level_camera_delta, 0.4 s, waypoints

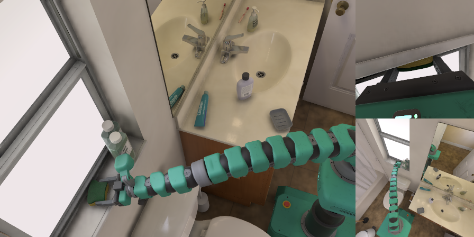R -428 1131 485, -97 23 3, -3 1 -100, 78. Camera 1759, -10 81 58, 99 12 0

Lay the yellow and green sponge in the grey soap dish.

R531503507500500498498
